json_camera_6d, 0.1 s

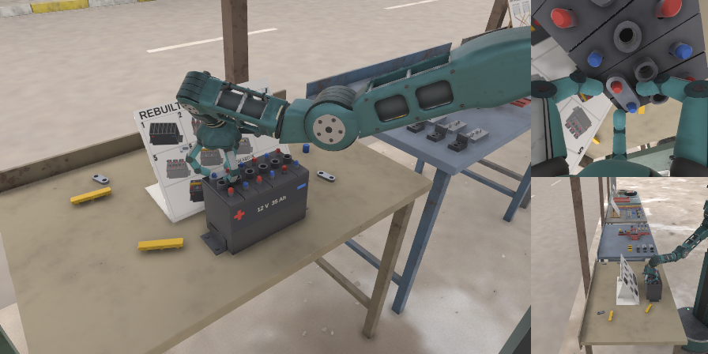R -108 -4 889, -5 82 57, -44 49 -75, 46, tips 0 -32 137, 28 16 137, -26 15 136. Base. Camera 664, 1 -82 -57
{"arm": {"position": [-0.108, -0.004, 0.889], "rotation": [0.898, 0.283, -0.337, -0.437, 0.493, -0.752], "gripper": 0.046, "thumb": [0.000, -0.032, 0.137], "index": [0.028, 0.016, 0.137], "middle": [-0.026, 0.015, 0.136]}, "base": [0.000, 0.000, 0.000]}

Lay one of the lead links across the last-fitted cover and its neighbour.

{"arm": {"position": [-0.103, -0.024, 0.881], "rotation": [0.894, 0.289, -0.342, -0.445, 0.491, -0.749], "gripper": 0.030, "thumb": [0.000, -0.025, 0.135], "index": [0.018, 0.010, 0.132], "middle": [-0.017, 0.010, 0.132]}, "base": [0.000, 0.000, 0.000]}
